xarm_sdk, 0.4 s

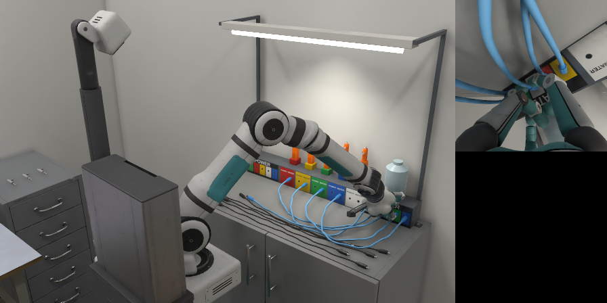R 738 -232 46, 67 5 -74, 74 5 67, 39, tips 0 28 100, 10 -10 145, 16 22 108, -16 22 108, -7 -10 144. Base. Camera -587 -856 875, 63 67 -39, 72 -70 -3
arm.set_servo_cartesian([737.5, -231.9, 45.5, 138.1, -0.2, 93.9])
arm.set_gripper_position(209)
arm.move_thumb(0.0, 28.0, 99.8)
arm.move_index(9.7, -10.2, 144.5)
arm.move_middle(16.1, 21.7, 108.3)
arm.move_ring(-16.2, 22.0, 108.2)
arm.move_little(-7.4, -9.8, 143.5)
base.move(0.0, 0.0, 0.0)

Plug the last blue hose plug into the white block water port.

arm.set_servo_cartesian([735.4, -232.0, 39.3, 136.7, 0.0, 93.9])
arm.move_thumb(0.0, 28.1, 99.7)
arm.move_index(-13.4, -3.2, 127.2)
arm.move_middle(16.2, 21.7, 108.8)
arm.move_little(13.5, 3.3, 126.2)
base.move(0.4, 0.0, 0.0)
